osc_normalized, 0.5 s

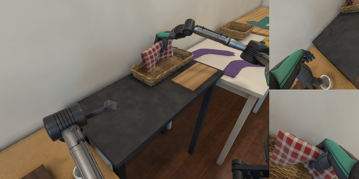R 648 -494 955, 30 -7 -95, 90 -32 30, 12, tips 15 26 125, 22 55 126, 4 52 126, -13 48 122, -28 65 109. L 675 194 949, 0 0 -100, -82 57 -1, 72, tips 15 -3 125, 21 -91 125, 4 -90 125, -12 -91 122, -28 -92 108. Base. Camera 378 420 1396, 33 -71 -61, -91 -41 -2

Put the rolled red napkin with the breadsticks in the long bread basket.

[-0.023, 0.010, -0.190, 0.084, 0.063, -0.003, 1.00, 0.000, 0.000, 0.000, -0.003, -0.007, 0.002, 0.000, 0.000, 0.000, 0.000, 0.000, 0.000, 0.000, 0.000, 0.000, 0.000, 0.000, 0.000, 0.000, 0.000, 0.000, -0.50, 0.000, 0.000, 0.000, 0.000, 0.000, 0.000, 0.000, 0.000, 0.000, 0.000, 0.000, 0.000, 0.000, 0.000, 0.000, 0.000, 0.000, 0.000]
